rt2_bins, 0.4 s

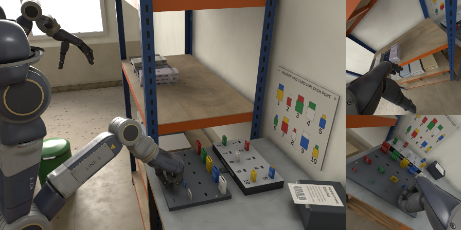R 410 -193 16, 0 0 -100, 96 -29 0, 0, tips 15 41 124, 17 52 125, 6 44 69, -10 40 62, -21 39 56. L 327 355 259, 0 0 -100, -100 0 0, 96, tips 15 12 123, 21 -106 124, 4 -106 125, -13 -107 122, -28 -104 102. Base. Camera 66 -790 583, 46 77 -44, 85 -52 -2

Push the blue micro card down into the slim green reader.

0 146 133 147 128 127 127 255 128 128 128 128 128 128 128 128 125 128 128 126 127 128 126 128 128 128 128 128 128 0 128 128 128 128 128 128 128 128 128 128 128 128 128 128 128 128 128 128
